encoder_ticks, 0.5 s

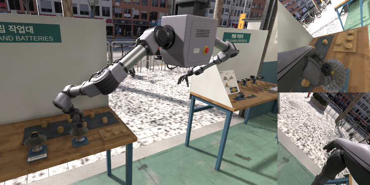R joints -44 74 109 23 -23 53, 371 -509 202, 0 0 -100, 100 0 0, 96, tips 15 -12 123, 26 105 124, 5 106 125, -16 106 122, -40 102 103. L joints -11 57 75 98 -60 -81, 339 558 117, -1 1 -100, -62 79 2, 43, tips 15 -18 124, 23 -76 125, 5 -76 126, -11 -40 66, -27 -38 59. Torso joints 658. Base. Camera -620 846 666, 74 -59 -33, -62 -79 3
1547,2893,3284,2309,1790,2648,96,15,-12,123,26,105,124,5,106,125,-16,106,122,-40,102,103,1928,2694,2905,3160,1360,1130,43,15,-18,124,23,-76,125,5,-76,126,-11,-40,66,-27,-38,59,658,0,0,2048

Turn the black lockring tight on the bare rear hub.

1545,2894,3283,2305,1791,2652,96,15,-12,123,26,105,124,5,106,125,-16,106,122,-40,102,103,1699,2717,3113,2794,1764,1902,43,15,-17,124,23,-77,125,5,-76,126,-11,-40,66,-27,-37,59,658,0,0,2048
